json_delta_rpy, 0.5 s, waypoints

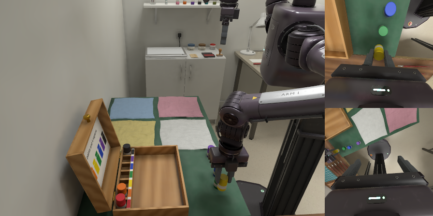R 307 -20 468, 0 0 -100, 0 -100 0, 110. L 247 402 103, 1 0 -100, -95 -31 -1, 29. Base. Camera 312 969 681, 22 -84 -50, -97 -25 1

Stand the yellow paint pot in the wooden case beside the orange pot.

{"right": {"position": {"x": 2.1, "y": 0.6, "z": -0.5}, "rotation": {"roll": 0.0, "pitch": 0.1, "yaw": 0.0}}, "left": {"position": {"x": 95.4, "y": 14.0, "z": 21.0}, "rotation": {"roll": 0.0, "pitch": 0.3, "yaw": 0.0}, "grip": 0.22}, "base": {"forward": -0.1, "left": -0.2, "turn_left": 0.0}}
